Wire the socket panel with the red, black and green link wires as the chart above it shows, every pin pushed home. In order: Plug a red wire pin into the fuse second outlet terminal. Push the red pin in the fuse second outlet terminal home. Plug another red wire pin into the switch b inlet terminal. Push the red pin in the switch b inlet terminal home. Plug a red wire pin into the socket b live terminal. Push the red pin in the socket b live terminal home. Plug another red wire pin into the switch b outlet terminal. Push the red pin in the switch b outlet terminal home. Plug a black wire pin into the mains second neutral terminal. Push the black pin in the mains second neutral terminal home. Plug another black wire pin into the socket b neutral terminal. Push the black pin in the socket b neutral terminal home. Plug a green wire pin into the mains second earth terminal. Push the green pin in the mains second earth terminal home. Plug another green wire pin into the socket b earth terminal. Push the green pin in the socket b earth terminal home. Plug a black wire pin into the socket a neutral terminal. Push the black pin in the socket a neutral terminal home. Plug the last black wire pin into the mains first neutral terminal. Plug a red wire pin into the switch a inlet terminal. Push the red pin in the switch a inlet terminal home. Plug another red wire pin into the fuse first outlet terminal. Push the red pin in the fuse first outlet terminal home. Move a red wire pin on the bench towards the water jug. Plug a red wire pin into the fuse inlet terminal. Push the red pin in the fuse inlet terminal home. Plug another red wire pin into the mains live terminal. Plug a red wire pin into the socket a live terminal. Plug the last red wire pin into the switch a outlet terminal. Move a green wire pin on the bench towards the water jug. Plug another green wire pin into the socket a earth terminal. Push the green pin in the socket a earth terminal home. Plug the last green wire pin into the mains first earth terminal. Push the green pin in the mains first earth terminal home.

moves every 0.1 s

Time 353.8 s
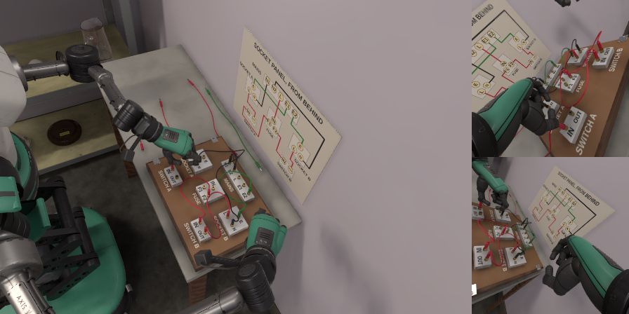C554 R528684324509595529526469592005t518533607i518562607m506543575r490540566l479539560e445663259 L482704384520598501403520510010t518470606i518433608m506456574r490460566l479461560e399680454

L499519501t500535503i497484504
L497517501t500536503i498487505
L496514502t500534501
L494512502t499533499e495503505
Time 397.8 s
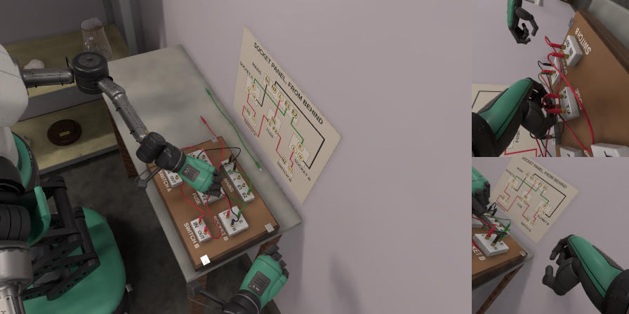C554 R536697312533582546548443567005t518532606i518561607m507544574r490540566l478539560e431672250 L504708371554576536431515571000t517463606i519444607m507455566r490459560l479460554e409674438

L498491499496501504500t501506502i499493501m500502506l500501503e500493502
L497486498492502507500t500504500m500500503r500500502l500500502e499491504
L497484497489502509500t500501499i500499500m500500503
L498485495488503511500m500499502r500500502
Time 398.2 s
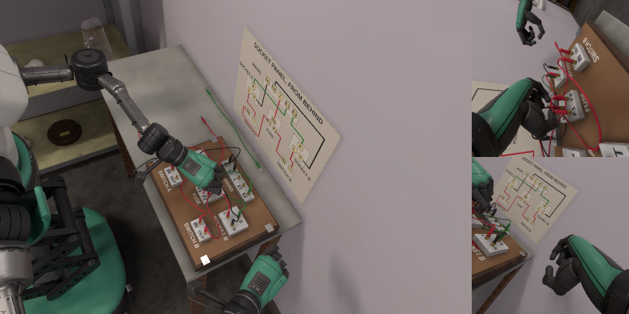C554 R536697312533582546548443567005t518532606i518561607m507544574r490540566l478539560e431672250 L503703370548584526432517571006t517468607i518438608m506457574r490460564l478461558e409671439

L503488491487503512500r500500502l500500501e502495495
L510492488485503512500e505490489
L514496487485503512500l501500501e506488484
L515497489485504512500e506490481
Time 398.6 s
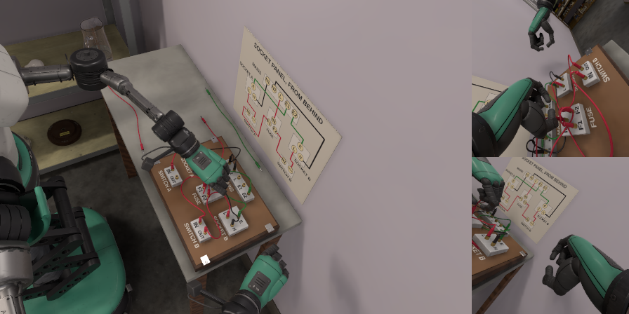C554 R536697312533582546548443567005t518532606i518561607m507544574r490540566l478539560e431672250 L506700365534594506432520570006t517468606i518438608m506456575r490460566l478461559e411668435

L513499495486504512500e505495482
L512501502488503511500e504501485
L507505504492502507500e502503492
L503508503495501503500e501503498
